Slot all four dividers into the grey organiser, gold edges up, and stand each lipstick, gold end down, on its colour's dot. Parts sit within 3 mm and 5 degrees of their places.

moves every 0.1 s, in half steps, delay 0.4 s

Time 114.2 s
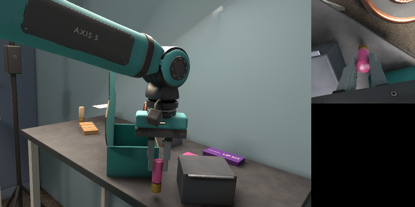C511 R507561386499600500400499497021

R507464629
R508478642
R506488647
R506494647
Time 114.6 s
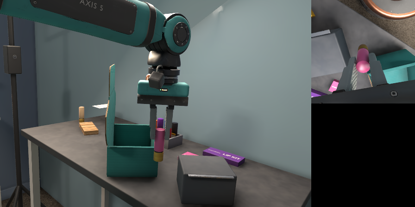C511 R507545394500600500400500497021

R506496647
R506498647
R507500649
R507500649
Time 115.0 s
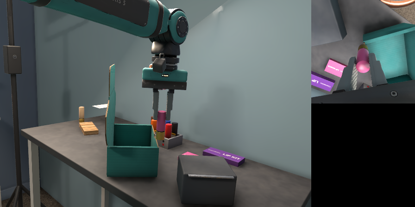C511 R509540415499600499400499497021

R507500649502500499500
R508502646
R507508634
R506514616
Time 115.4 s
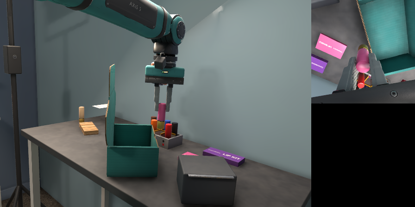C511 R509540439499600499400499497021

R503516587
R502514556
R500510529
hold
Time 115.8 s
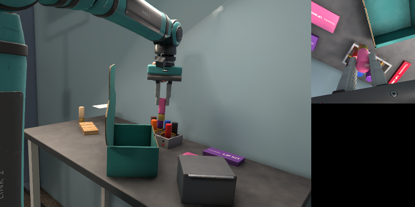C511 R511540463500600499400500497021

hold
hold
hold
hold
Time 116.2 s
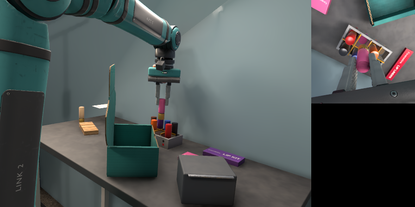C511 R511543475500600500400500497021

hold
R502496495
hold
hold
R499498498
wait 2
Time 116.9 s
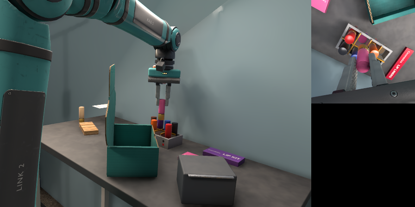C511 R511544476500600500400500497021

R501512497
R502530499
R502556499
R502572499
R501578497
R499572498
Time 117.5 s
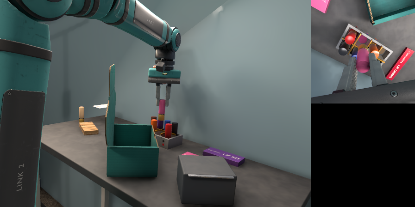C511 R511545476500600500400500497021

R499560498
R499548498
R499532498
R499520498
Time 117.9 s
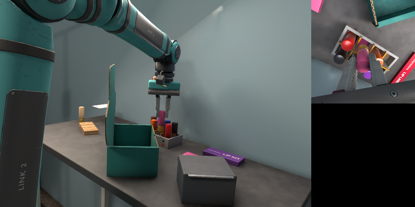C511 R511556476500600500400500497021

R498510496
hold
hold
R501500497500500500511
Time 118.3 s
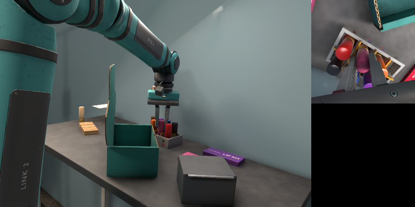C511 R511564476500600500400500497021

hold
hold
R499496498
R499492498
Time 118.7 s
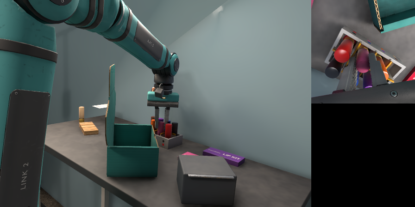C511 R511565476500600500400500497021

R499478498
R499462498
R492448502
R482442508
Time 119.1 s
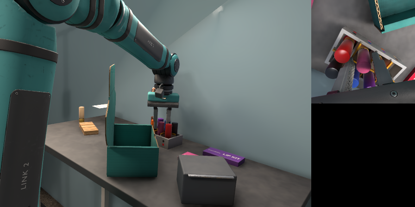C511 R511565476500600500400500497032

R456448525
R432458543500500500510
R403472558
R388482567
